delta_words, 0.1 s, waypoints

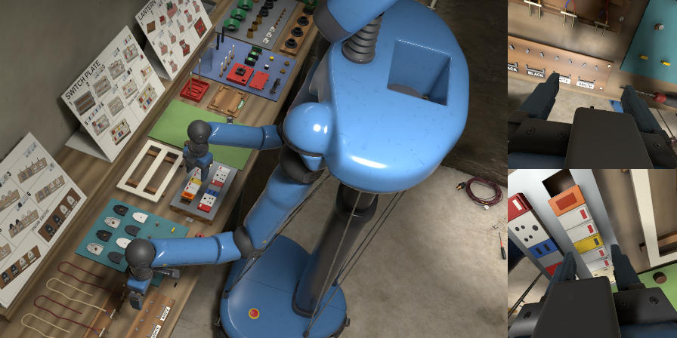R -39 1424 1064, 0 100 0, -83 0 56, 53. L -158 1382 599, 0 100 0, 28 0 96, 94. Base. Camera 1508, 9 79 61, 99 -11 0

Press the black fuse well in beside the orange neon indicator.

R right 54 down 1 away 158 cw 27 L up 1 B500500500
